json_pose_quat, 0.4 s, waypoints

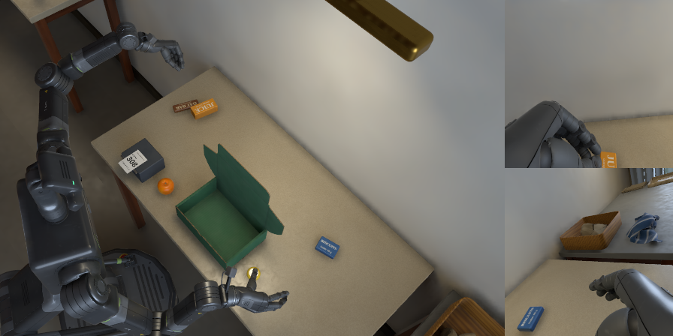R 539 -339 170, 71 42 -57, 50 -86 0, 96, tips 15 -12 123, 21 106 124, 4 106 125, -13 107 122, -28 104 102. L 520 502 272, 30 -48 -82, -85 -53 0, 0, tips 15 -38 125, 21 -52 125, 4 -52 125, -13 -53 122, -28 -60 109. Base. Camera 270 -662 1568, 23 45 -86, 93 -37 6
{"right": {"position": [0.539, -0.339, 0.170], "rotation": [0.122, -0.856, -0.231, -0.445], "gripper": 0.096, "thumb": [0.015, -0.012, 0.123], "index": [0.021, 0.106, 0.124], "middle": [0.004, 0.106, 0.125], "ring": [-0.013, 0.107, 0.122], "little": [-0.028, 0.104, 0.102]}, "left": {"position": [0.520, 0.502, 0.272], "rotation": [0.145, 0.833, -0.465, 0.261], "gripper": 0.000, "thumb": [0.015, -0.038, 0.125], "index": [0.021, -0.052, 0.125], "middle": [0.004, -0.052, 0.125], "ring": [-0.013, -0.053, 0.122], "little": [-0.028, -0.060, 0.109]}, "base": [0.000, 0.000, 0.000]}

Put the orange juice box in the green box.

{"left": {"position": [0.542, 0.495, 0.226], "rotation": [0.107, 0.913, -0.326, 0.219], "gripper": 0.045, "thumb": [0.015, -0.014, 0.125], "index": [0.021, -0.079, 0.126], "middle": [0.004, -0.079, 0.126], "ring": [-0.012, -0.077, 0.122], "little": [-0.028, -0.080, 0.110]}}
